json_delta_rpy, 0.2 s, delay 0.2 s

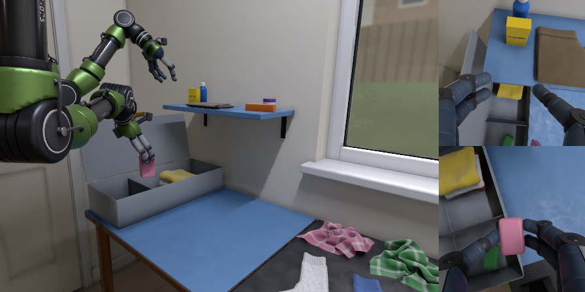R 417 -1 231, 43 -10 -89, -26 -97 -1, 25, tips 0 -21 145, 12 21 147, -12 21 146. L 616 123 492, 57 0 -82, 0 -100 0, 53, tips 0 35 146, 12 -34 146, -12 -34 146. Base. Camera -89 -759 467, 74 64 -22, 66 -76 1

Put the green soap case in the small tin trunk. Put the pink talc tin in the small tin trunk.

{"right": {"position": {"x": -4.5, "y": 37.3, "z": -12.3}, "grip": 0.08}, "left": {"position": {"x": 36.6, "y": -2.2, "z": 5.8}, "rotation": {"roll": 0.0, "pitch": 0.4, "yaw": 0.2}}}
